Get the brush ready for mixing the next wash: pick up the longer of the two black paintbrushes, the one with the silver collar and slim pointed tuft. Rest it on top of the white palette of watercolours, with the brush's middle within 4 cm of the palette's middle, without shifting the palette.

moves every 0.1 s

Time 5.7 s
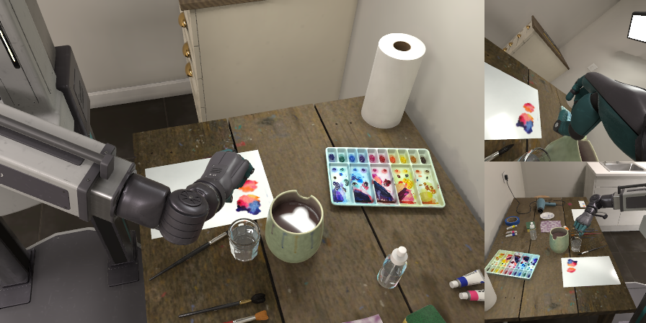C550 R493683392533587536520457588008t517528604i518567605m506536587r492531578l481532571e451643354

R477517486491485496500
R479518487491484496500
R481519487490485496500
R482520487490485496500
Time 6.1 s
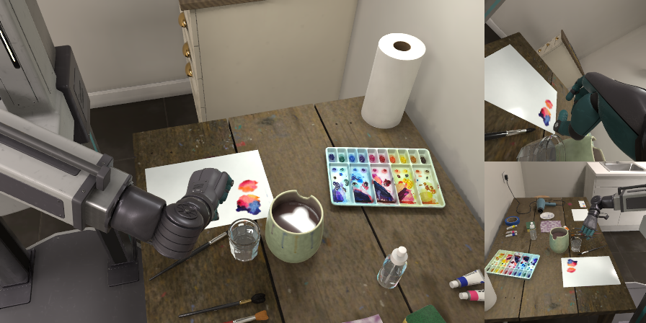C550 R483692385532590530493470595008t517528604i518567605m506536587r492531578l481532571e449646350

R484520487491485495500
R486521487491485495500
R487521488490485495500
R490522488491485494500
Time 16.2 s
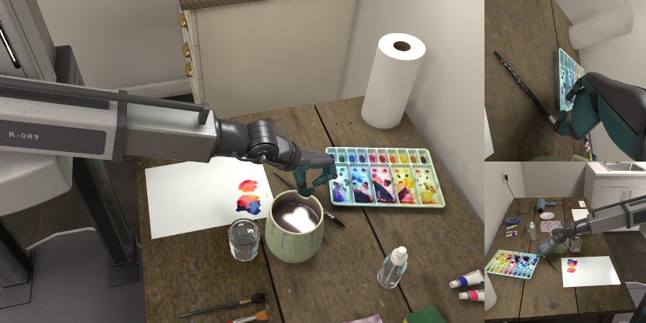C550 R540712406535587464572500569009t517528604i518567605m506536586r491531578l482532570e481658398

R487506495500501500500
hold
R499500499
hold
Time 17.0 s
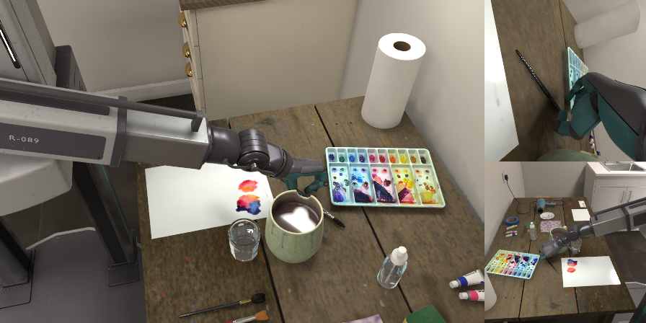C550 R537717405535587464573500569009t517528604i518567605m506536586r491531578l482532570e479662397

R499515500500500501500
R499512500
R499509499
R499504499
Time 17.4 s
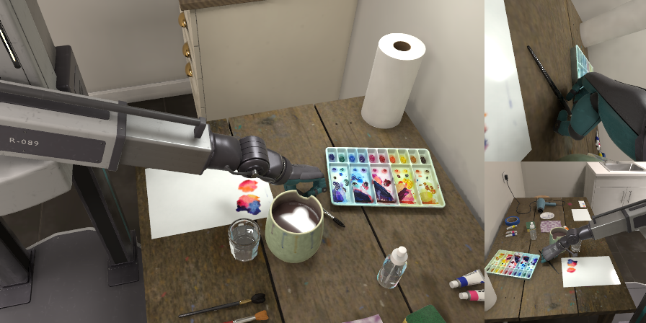C550 R537723405534587464573501569009t517528604i518567605m506536586r491531578l482532570e479667398

R500501499
Rt500501500i500499500
Rt500504500i500496500
Rt500505500i500495500
Ri501495499
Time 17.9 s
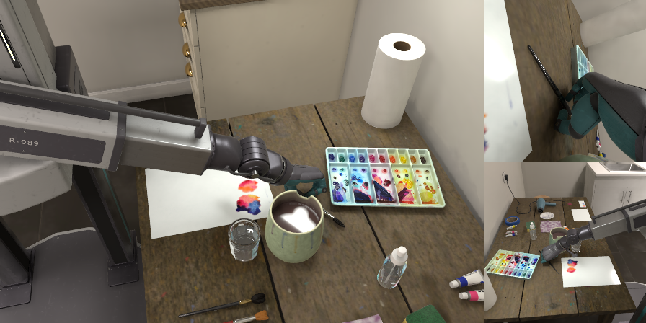C550 R537723405534587464573501569004t517531604i518564605m506536586r491531578l482532570e479667398

R499499499i501495499
Rt500502500i501495499
Rt500502500i500495499
Rt500503500i500495499
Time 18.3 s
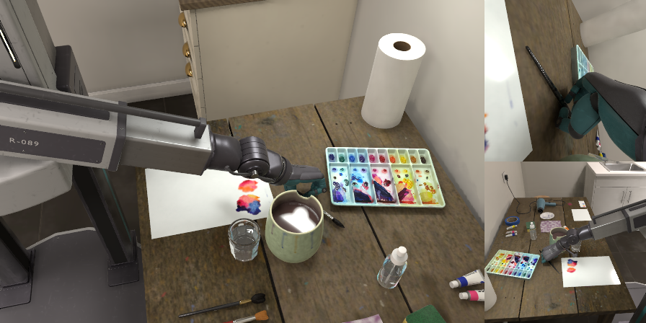C550 R537723405534587464573501569000t517534604i519558604m506536586r491531578l482532570e479667398

Rt501504500i501495499
Rt500500499i500499499
Rt501502498i501497498m500499498r500499497l501500498
Rt501503497m500498496r500499496l502499496
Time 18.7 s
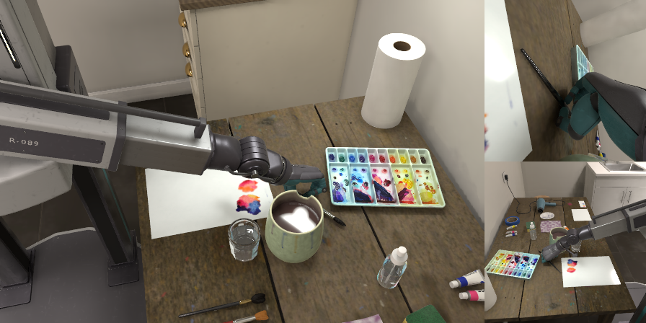C550 R537723405534587464573501569000t517535604i519556603m506536586r491531578l482532570e479667398

Rt501505498i501496498m500498496r500499496
R500496499m500498496r500499496l502499496
R500492499m500498496r500499496l501499496
R499487499m500499496r500499496
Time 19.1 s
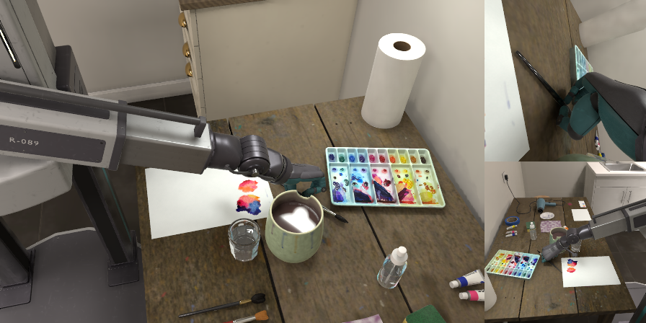C550 R537721405534587464573501569000t518536605i520556603m506533581r492530573l483530564e479666398

R499484499t500503497m500499496r500499496l501500497
R499482499m500499496r500499496
R500481499
R500487499m500500497r500500496l500501499
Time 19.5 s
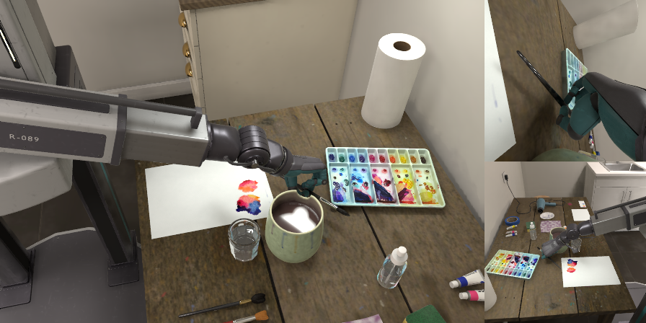C550 R537714405534587464573501569000t518537605i520556604m507532576r492529569l484530561e479659398

hold
hold
R507495501m500500498r500500497
R516491504
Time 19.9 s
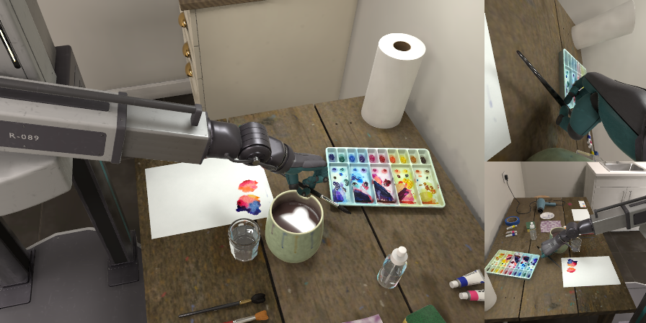C550 R538712406534587464573501569000t518537605i520556604m507532574r492529567l483531559e480658398

R526489507
R534488509500499500500
R540488510
R541491511501499499500
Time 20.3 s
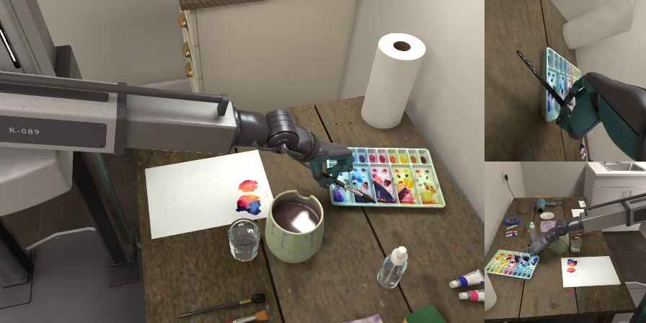C550 R553708410534587464572501569000t518537605i520556604m507532573r492529567l483531559e494654402

R542494511501498499500
R542497510
R540501509
R537504508500499499500
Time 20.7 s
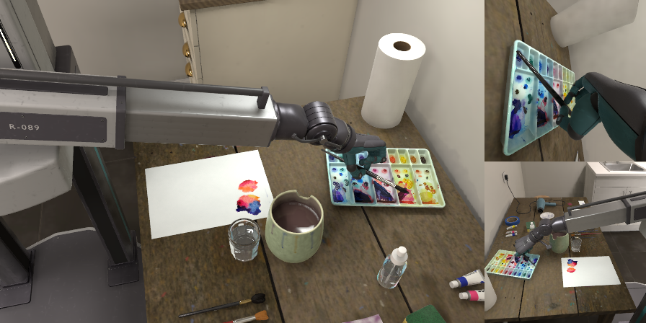C550 R572707415534587465571501571000t518537605i520556604m507532573r492529567l483531559e513654406

R531509507501498499500
R523513505
R514515502501499500500
R507515501500499500500
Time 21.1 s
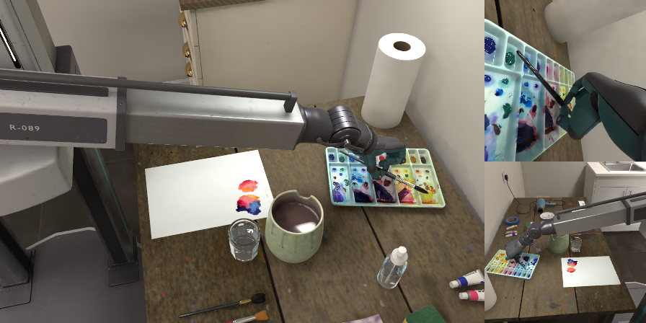C550 R583712418535587466569500572000t518537605i520556604m507532573r492529567l483531559e524659407

R503513500
R501508499
R500503499
hold
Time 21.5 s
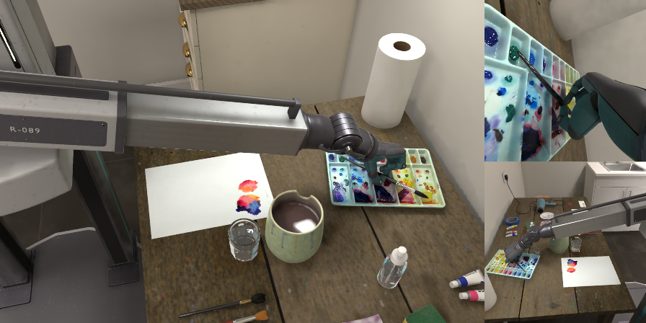C550 R584717418535587466569501572000t518537605i520556604m507532573r492529567l483531559e525663408

hold
hold
Rt500502498i500498499r500500499l501500500
Rt500499500i500499500r500500501l501500500
Ri500501500r499500500l500500501
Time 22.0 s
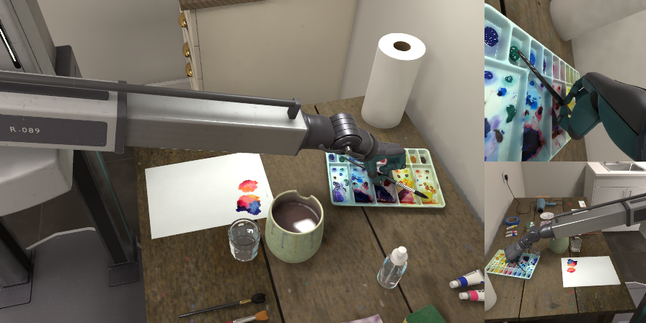C550 R584717418535587466569500572000t518536605i520556604m507532573r492529567l483531559e525663408

Rt500499500r500500499l500500501
Rt500498500i500504501m500501503r500500502l500500502
Rt500495500i499507501m500502508r500500504l500500506
Rt500495499i499507501m500502509r500500505l500500505
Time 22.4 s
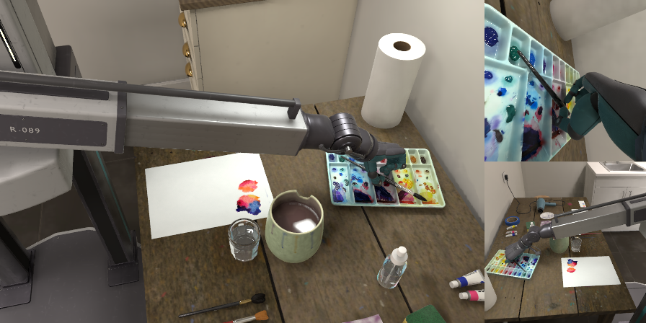C550 R584717418535587466569500572000t518534604i519560604m507533576r492529570l483531561e525663408

Rm500502508r499500505
Rt499500500i499502500m500502506r499501503l500501502
Rm500502504r500501503l500501502
R500496499m500501503r500501502l500501502
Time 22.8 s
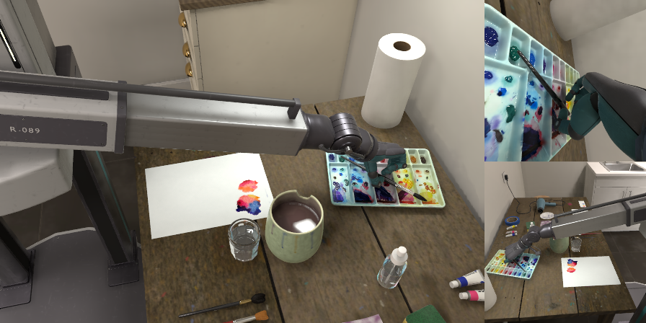C550 R584717418535587466569500572004t517531604i518565605m507536585r491530575l482531565e525663408

R499490499r500502503l500501505
R498483498t500496500i499503500l500501505
R497476498t500492501i499507500
R491472497t500491501i499509500
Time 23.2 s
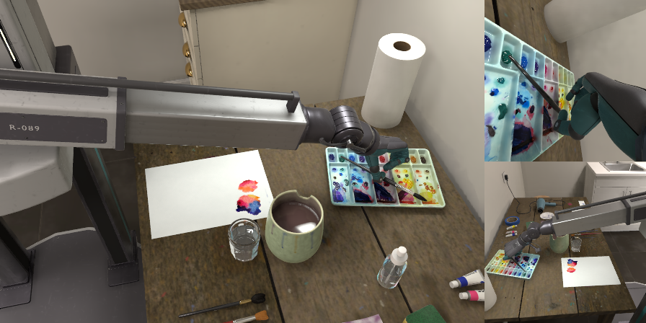C550 R583710418535587466569500572010t517527604i517568605m507536587r491532578l482532570e525657407

R480469496t499491502i499510500
R472470495t499494501i499506500
R470474494
R473479494
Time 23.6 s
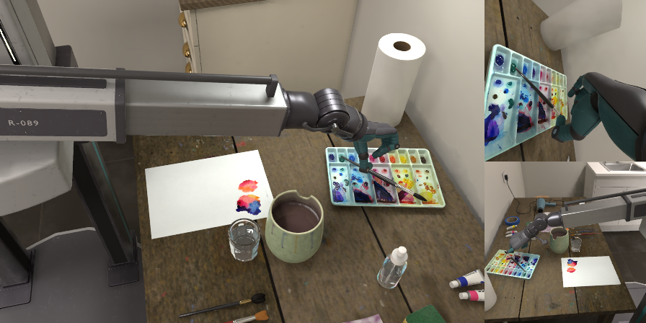C550 R573697416536587466569500572023t516519606i516577605m507536587r491532578l482532570e514646406

R479485495
R486490496
R494495498
hold
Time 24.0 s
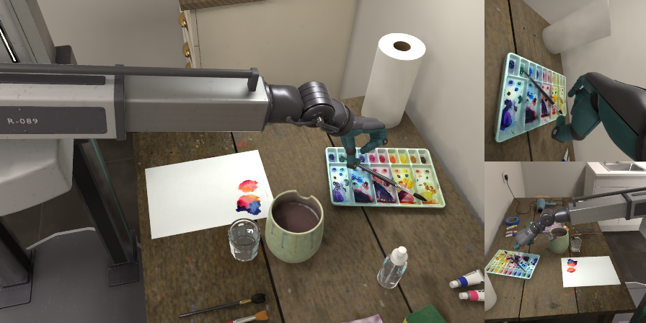C550 R566693415535587466569500572023t516518606i516577605m507536587r491532578l482532570e507642404

R500499499
hold
hold
hold
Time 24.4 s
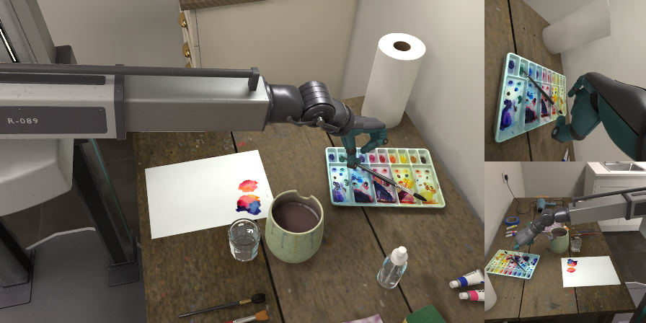C550 R567693415535587466569500572023t516518606i516577605m507536587r491532578l482532570e507642404

hold
hold
hold
hold
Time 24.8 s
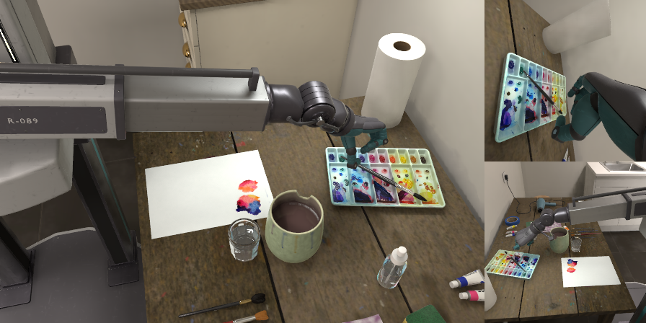C550 R567693415535587466569500572023t516518606i516577605m507536587r491532578l482532570e507642404

done
